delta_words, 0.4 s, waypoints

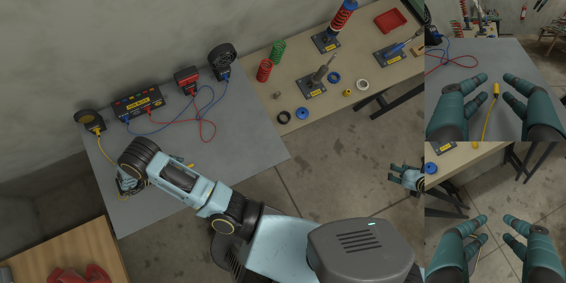R 685 985 148, 5 89 45, 99 0 -11, 25, tips 19 -21 131, 19 21 131, -19 21 131, -19 -21 131. L -125 1068 181, 85 39 36, 39 0 -92, 24, tips 19 20 131, 19 -20 131, -19 -21 131, -19 21 131. Base. Camera 1127, 0 97 26, 100 0 0

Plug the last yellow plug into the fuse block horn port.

R right 0 open 1t500501500i500500500m500501500r500500500 L right 15 down 22 away 3 open 1t500500500i500500500m500500500r500500500 B500500500
